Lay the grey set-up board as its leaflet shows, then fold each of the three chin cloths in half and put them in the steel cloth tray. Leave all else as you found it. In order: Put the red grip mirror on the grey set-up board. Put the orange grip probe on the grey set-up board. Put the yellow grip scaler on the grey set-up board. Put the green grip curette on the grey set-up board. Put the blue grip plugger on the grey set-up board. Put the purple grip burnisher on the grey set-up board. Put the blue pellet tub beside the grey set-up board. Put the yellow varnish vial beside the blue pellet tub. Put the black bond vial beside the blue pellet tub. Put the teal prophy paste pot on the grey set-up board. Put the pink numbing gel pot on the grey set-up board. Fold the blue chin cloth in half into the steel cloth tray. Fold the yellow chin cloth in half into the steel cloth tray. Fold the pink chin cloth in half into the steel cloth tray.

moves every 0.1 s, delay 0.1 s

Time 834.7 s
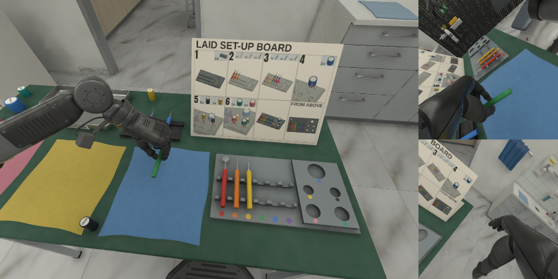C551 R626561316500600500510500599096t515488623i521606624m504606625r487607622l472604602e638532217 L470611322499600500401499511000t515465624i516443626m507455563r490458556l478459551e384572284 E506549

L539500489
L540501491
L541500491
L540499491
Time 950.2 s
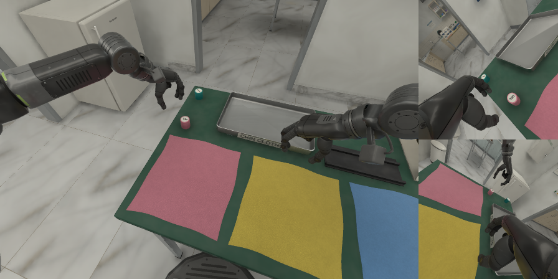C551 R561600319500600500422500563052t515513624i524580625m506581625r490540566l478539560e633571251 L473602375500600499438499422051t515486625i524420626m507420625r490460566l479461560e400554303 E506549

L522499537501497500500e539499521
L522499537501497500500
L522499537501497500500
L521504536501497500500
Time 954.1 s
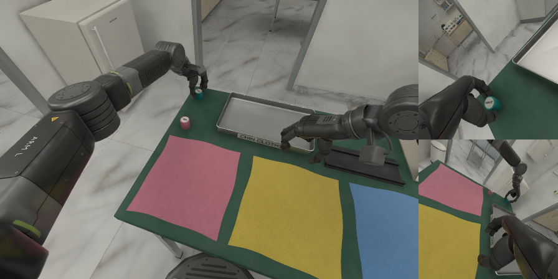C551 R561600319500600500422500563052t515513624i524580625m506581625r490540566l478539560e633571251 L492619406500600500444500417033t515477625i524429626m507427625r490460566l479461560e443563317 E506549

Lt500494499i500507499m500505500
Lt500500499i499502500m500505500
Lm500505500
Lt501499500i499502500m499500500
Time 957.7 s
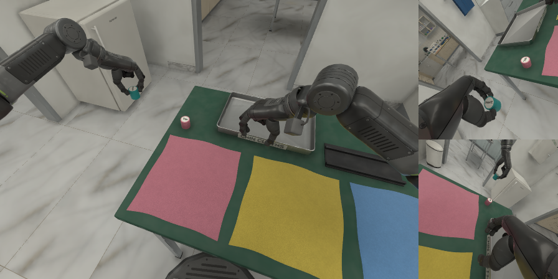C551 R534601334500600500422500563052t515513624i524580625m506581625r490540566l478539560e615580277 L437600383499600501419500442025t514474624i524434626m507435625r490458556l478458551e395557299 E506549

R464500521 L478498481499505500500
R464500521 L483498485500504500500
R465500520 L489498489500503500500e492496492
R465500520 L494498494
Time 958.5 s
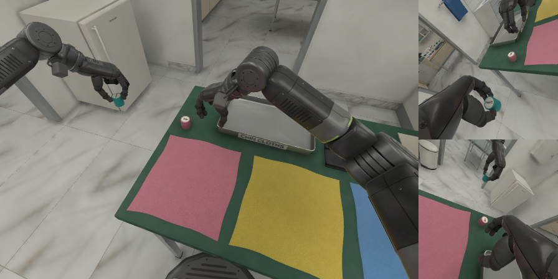C551 R503602353500600500422500563052t515513624i524580625m506581625r490540566l478539560e587579297 L427600375499600500414500448025t514474624i524434626m507435625r490458556l478458551e387557291 E506549

R465499520
R466503520
R467509520
R474515516
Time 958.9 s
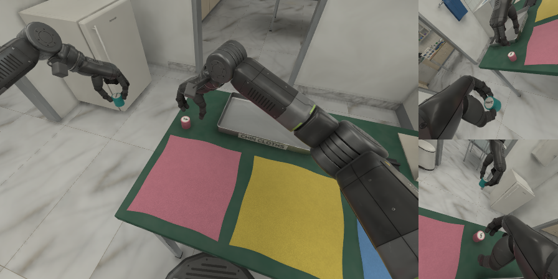C551 R489604362500600500422500563052t515513624i524580625m506581625r490540566l478539560e570576302 L427600375499600500414500448025t514474624i524434626m507435625r490458556l478458551e387557291 E506549

R483519511
R493518506e489501500
R499514502e498499500
R501507500e500498501
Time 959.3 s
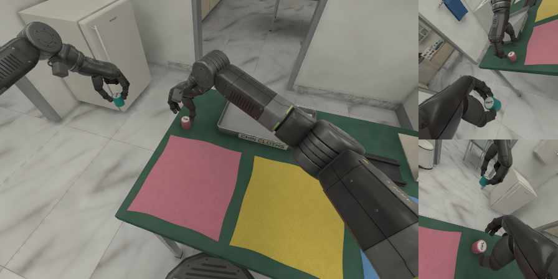C551 R482611366500600500422500563052t515513624i524580625m506581625r490540566l478539560e561576303 L427600375500600500414500448025t514474624i524434626m507435625r490458556l478458551e388557291 E506549

hold
hold
hold
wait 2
R502499498 L502498499
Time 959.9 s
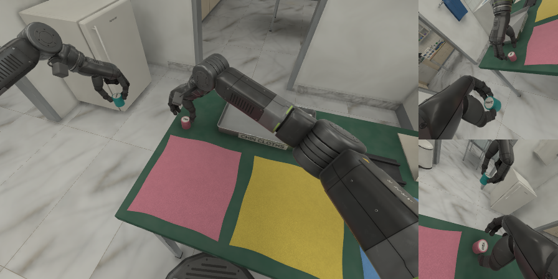C551 R482613366500600500422500563052t515513624i524580625m506581625r490540566l478539560e561576303 L427600375500600500414500448025t514474624i524434626m507435625r490458556l478458551e387557291 E506549

hold
L502498499
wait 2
R501499499
R501501499
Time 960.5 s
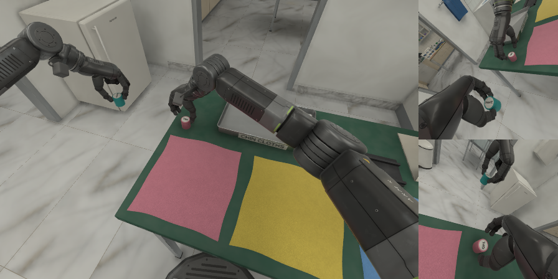C551 R482613366500600500422500563052t515513624i524580625m506581625r490540566l478539560e562576303 L427600376500600500414500448025t514474624i524434626m507435625r490458556l478458551e388557291 E506549

R501504499
R502507499
R502507499
R502507499
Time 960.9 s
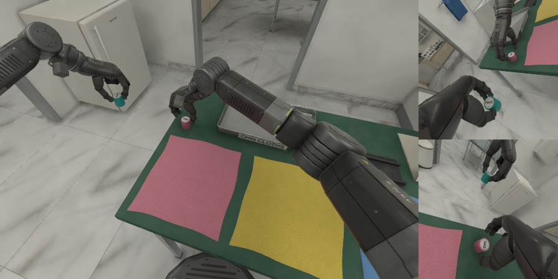C551 R482615366500600500422500563052t515513624i524580625m506581625r490540566l478539560e562577302 L427600376500600500414500448025t514474624i524434626m507435625r490458556l478458551e388557291 E506549

R501506499
R501506499 Li500508498m499506498r500499500
R501504499
hold
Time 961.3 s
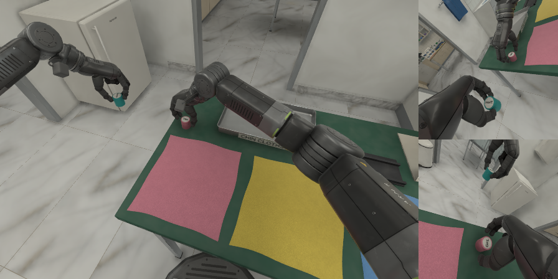C551 R483618366500600500422500563052t515513624i524580625m506581625r490540566l478539560e562578302 L427600376500600500414500448025t514474624i525434626m506435625r490458556l478458551e388557291 E506549

R501500499500500500500
hold
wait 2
Rt500506500i500495500m500495500
hold
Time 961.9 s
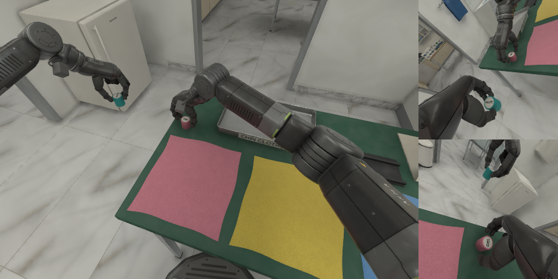C551 R483619367500600500422500563052t515513624i524580625m506581625r490540566l478539560e561579302 L427600376500600500414500448024t514474624i525434626m506435625r490457556l478458551e388557291 E506549

Rt500506500i500495500m500495500
Rt500504500i500495500m500495500
Rt500503500i500496500m500495500
Rt500503500i500495500m500495500
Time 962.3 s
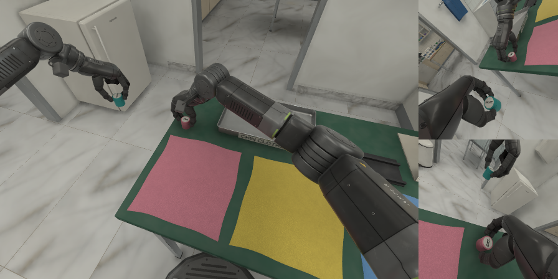C551 R483619366500600500422500563039t515520624i524574625m506574625r490540566l478539560e561579302 L427600376500600500414500448024t514474624i525434626m506435625r490457556l478458551e388557291 E506549

Rt500504500i500496500m500495500
Rt500504500i500496500m500495500
Rt500504500i500496500m500495500
Rt500504500i500496500m500495500
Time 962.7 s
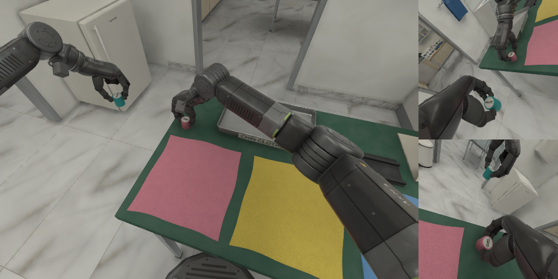C551 R483619366500600500422500563029t515524624i524568625m506568625r490540566l478539560e561579302 L427600376500600500414500448024t514474624i525434626m506435625r490457556l478458551e388557291 E506549

Rt500499500i500498500m500500499
Rt500506499m500497499
Rt501512497i499497499m500495498r500500497l501501498
Rt501516496i499494498m500493498
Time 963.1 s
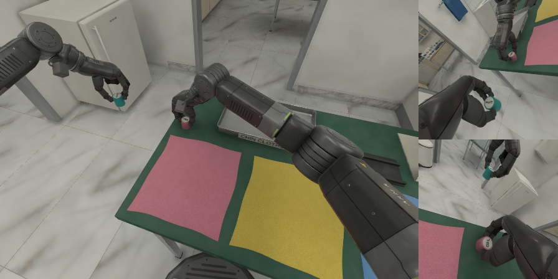C551 R483619367500600500422500563027t515525624i524566626m506566625r490540566l478539559e561579302 L427600376500600500414500448024t514474624i525434626m506435625r490457556l478458551e388557291 E506549

Rr500500497l501501497
Ri499493498m500492497r500500497
Rl500500498
Rr500500497l500500498
hold
R501495499r500501497l500501498
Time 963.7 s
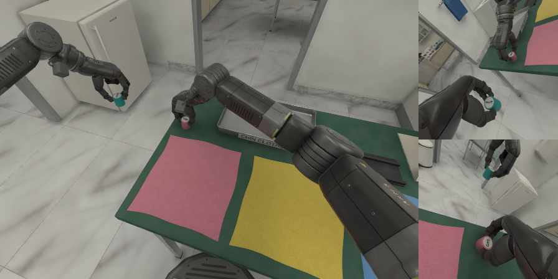C551 R483619366500600500422500563025t515526624i524566625m507566625r490540561l479540555e561579302 L427600376500600500414500448024t514474624i525434626m506435625r490457556l478458551e388557291 E506549

R501489499
R502478498r500501498l500501498
R504468497
R513465492r500501498l500501498 L504498497500501500500
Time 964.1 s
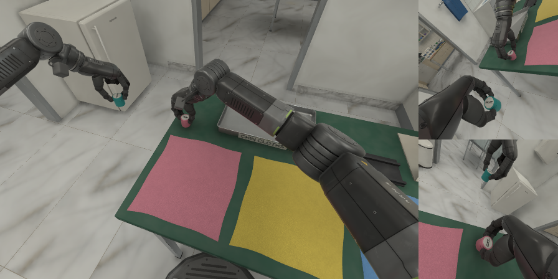C551 R483615366500600500422500563025t515526624i524566625m507566625r490541558l478541553e562577302 L427600375500600500414500448024t514474624i525434626m506435625r490457556l478458551e388557291 E506549

R525474485 L510498494t502486497i498509498
R536483479 L520499488500502500500
R541488477 L532499481500503500500
R543489476e543501490 L541499476500504500500
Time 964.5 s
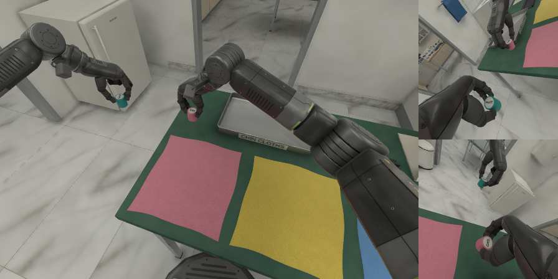C551 R492604361500600501422500563025t515526624i524566625m507566625r490542556l478542551e573575302 L431600373500600500414500450024t514474624i525434626m506435625r490457556l478458551e387557290 E506549

R543490475 L545498475500505500500
R544492476 L545499474500505500500
R543496478499498500500 L545499474500505499500
R545498480 L546499474500505499500e505498506
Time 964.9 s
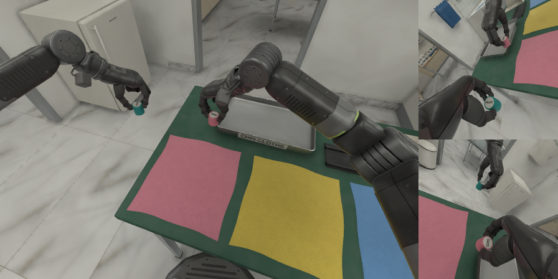C551 R509600352500600501422499563025t515526624i524566625m507566625r490542556l478542551e590576296 L448600364499600500411500455024t514474624i525434626m506435625r490457556l478458551e386558290 E506549

R546499480499497499500 L546499474500505500500
R546500481499497500500 L545499474500505500500
R545500481499497500500 L545499474499505500500
R545500481 L545499474500505500500
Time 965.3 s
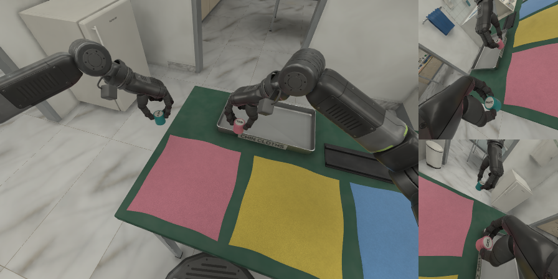C551 R527600344500600500420500560025t515526624i524566625m507566625r490542556l478542551e606577286 L467600353500600500408500462024t514474624i525434626m506435625r490457556l478458551e389558292 E506549

R545499481500498500500 L545499475500505499500
R545500480500497500500 L545499474500504499500e518500516
R545499480499497500500 L544499474500504500500e521498518
R545499481499497500500 L544499474500505500500e524499519
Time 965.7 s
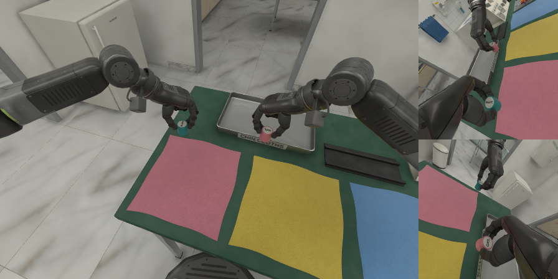C551 R546600336500600501418500558025t515526624i524566625m507566625r490542556l478542551e620576273 L486600343500600500405500468024t514474624i525434626m506435625r490457556l478458551e395559299 E506549

R545499482 L544499475500505500500
R544500481500498500500 L544499475500505499500
R544500481500497500500 L544499474500505499500
R544499481e519482462 L544499474500505500500
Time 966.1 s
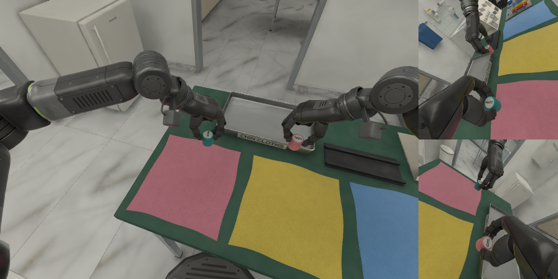C551 R564600328500600500416500555025t515526624i524566625m507566625r490542556l478542551e630572257 L504600332500600500403500475024t514474624i525434626m506435625r490457556l478458551e406558307 E506549

R544499481499498499500 L544499474500505500500
R544499481499497499500 L544499474500505499500
R544500481500497500500 L543500474500505499500
R544499481500498500500 L543499475500504500500e542497512
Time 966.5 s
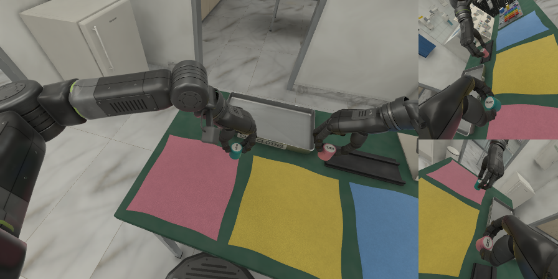C551 R583600321500600500414500551025t515526624i524566625m507566625r490542556l478542551e637565242 L523601322500600500402500482024t514474624i525434626m506435625r490457556l478458551e421559314 E506549

R543499480500498500500 L543499475500504500500
R544498481500497500500 L544499474501505499500
R544499481 L543499474500505499500
R543499481499498499500 L543499475500505499500
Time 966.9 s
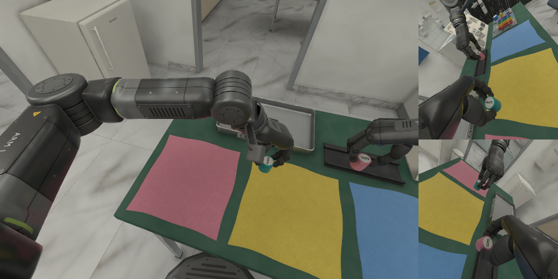C551 R602601313500600500412500548025t515526624i524566625m507566625r490542556l478542551e640556229 L541601312500600500401500489024t514474624i525434626m506435625r490457556l478458551e439559318 E506549

R543499481499497499500 L542499475500505500500
R540499482 L543499474501505500500
R535500485500498500500 L543499475501505499500e548496493
R526499488 L540499476500504499500
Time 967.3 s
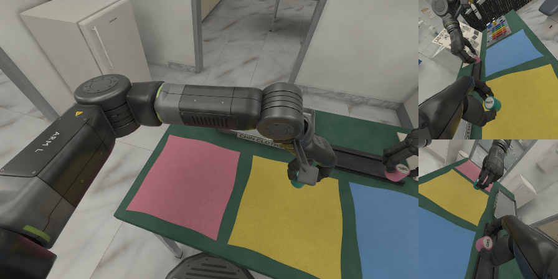C551 R620601305500600500411500546025t515526624i524566625m507566625r490542556l478542551e640548221 L560601301499600500400499496024t514474624i525434626m506435625r490457556l478458551e459559318 E506549

R516499492 L534499480500503499500i498510497m500505498
R508498495 L526499484500503499500
L516499490
L508498494
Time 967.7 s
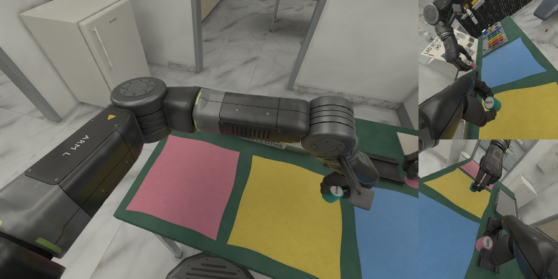C551 R628601302500600500410500544025t515526624i524566625m507566625r490542556l478542551e639545219 L574601293500600500400500501024t514474624i525434626m506435625r490457556l478458551e474559314 E506549

hold
hold
R499499500 L499499500
hold
hold
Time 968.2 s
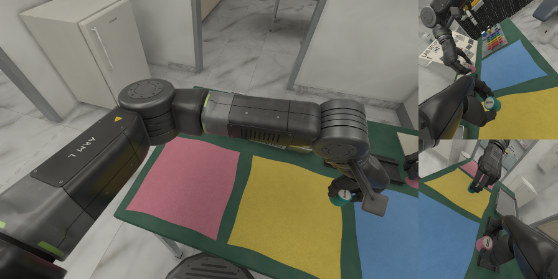C551 R628601302500600500410500544025t515526624i524566625m507566625r490542556l478542551e639545219 L577601291500600500400500502024t514474624i525434626m506435625r490457556l478458551e476559313 E506549

R498499500500499500500
R497499500 L497500501
R497499501
hold
hold
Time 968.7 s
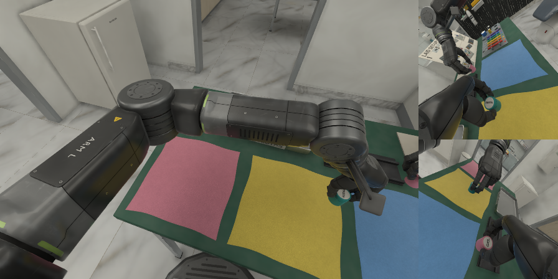C551 R628601302500600500410500544025t515526624i524566625m507566625r490542556l478542551e639546220 L576601292500600500400500502024t514474624i525434626m506435625r490457556l478458551e476559313 E506549

hold
B500499500
B500496499
B499492498
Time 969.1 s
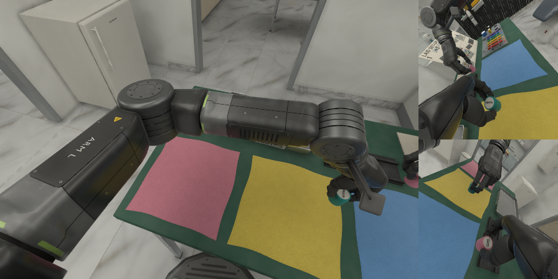C551 R628601302500600500410500544025t515526624i524566625m507566625r490542556l478542551e639546220 L577601292501600500400501502024t514474624i525434626m506435625r490457556l478458551e476559313 E506549

B498486497
B498481496
B497475494
B497470493
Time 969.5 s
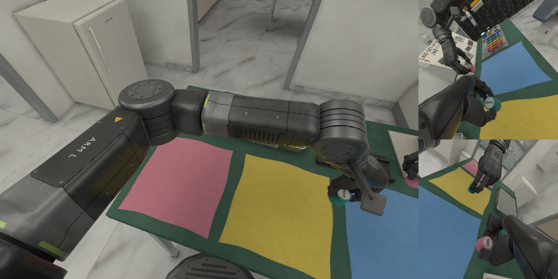C551 R628601302500600500410500544025t515526624i524566625m507566625r490542556l478542551e639546220 L577601292501600500400501502024t514474624i525434626m506435625r490457556l478458551e475559313 E506549

B496466492
B496463492
B495459491
B495454490
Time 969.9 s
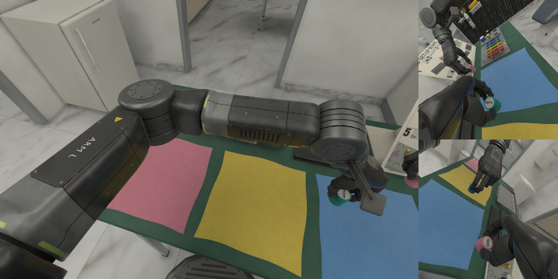C551 R628601302500600500410500544025t515526624i524566625m507566625r490542556l478542551e638546220 L577601292500600500400500502024t514474624i525434626m506435625r490457556l478458551e474559313 E506549

Lm500504499 B494451488
B494448488
B494445487
B493442487
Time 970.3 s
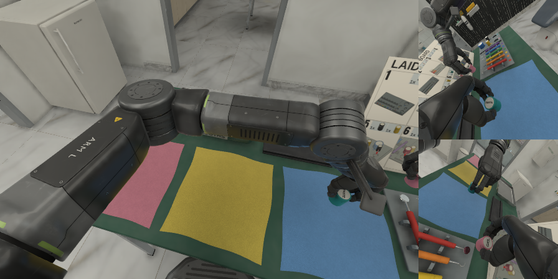C551 R628601302500600500410500544025t515526624i524566625m507566625r490542556l478542551e637546221 L577601292500600500400500502024t514474624i525434626m506435625r490457556l478458551e473559314 E506549

B493441487
B493441487
B493440486
B492439486
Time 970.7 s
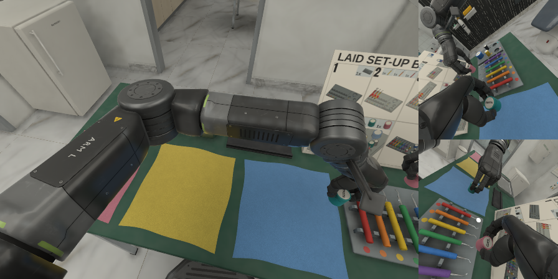C551 R628601302500600500410500544025t515526624i524566625m507566625r490542556l478542551e636546221 L576601292500600500400500502024t514474624i525434626m506435625r490457556l478458551e472559314 E506549

B493440486
B493439486
B493440486
B493442487
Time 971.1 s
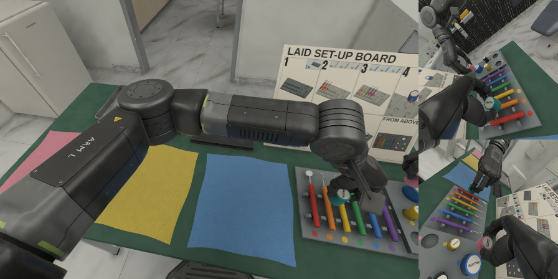C551 R628601302500600500410500544025t515526624i524566625m507566625r490542556l478542551e636546221 L576601292500600500400500502024t514474624i525434626m506435625r490457556l478458551e472559314 E506549

B493444487
B494447488
B494449488
B495453489
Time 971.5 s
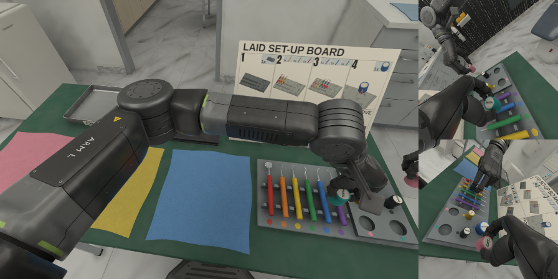C551 R627601302500600500410500544025t515526624i524566625m507566625r490542556l478542551e636546221 L576601292500600500400500502024t514474624i525434626m506435625r490457556l478458551e472559314 E506549

B495455490
B495460491
B496463492
B497469493
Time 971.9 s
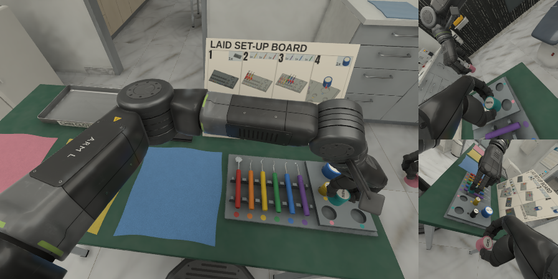C551 R627601302500600500410500544025t515526624i524566625m507566625r490542556l478542551e637546220 L576601292500600500400500502024t514474624i525434626m506435625r490457556l478458551e473559314 E506549

B497473494
B497478495
B498483496
B499488497
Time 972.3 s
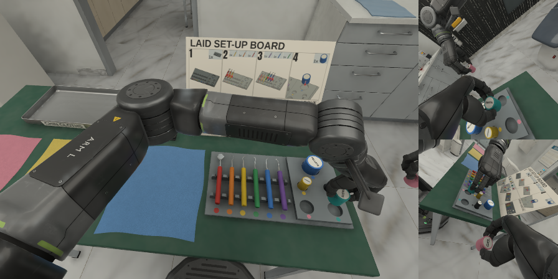C551 R627601302500600500410500544025t515526624i524566625m507566625r490542556l478542551e638546220 L576601292500600500400500502024t514474624i525434626m506435625r490457556l478458551e474559314 E506549

B499493498
hold
hold
hold
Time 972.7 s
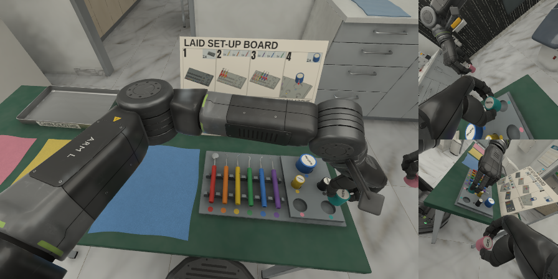C551 R627601302500600500410500544025t515526624i524566625m507566625r490542556l478542551e639546220 L576601292500600500400500502024t514474624i525434626m506435625r490457556l478458551e475559313 E506549

hold
hold
L501501499
L501502499
